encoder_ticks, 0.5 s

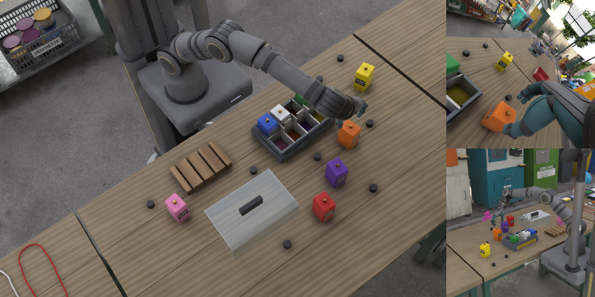R joints -18 43 0 60 38 70 -85, 530 263 128, -1 0 -100, -3 100 0, 51, tips 13 7 105, 20 71 105, 5 71 105. Torso joints 521. Base. Camera 1025 -375 1285, -47 23 -85, 57 81 -10
1844,2532,2045,2735,2485,2850,1078,51,13,7,105,20,71,105,5,71,105,521,0,0,2048

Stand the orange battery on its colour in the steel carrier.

1845,2618,2063,2634,2468,2908,1027,51,13,7,105,20,71,105,5,71,105,521,0,0,2048
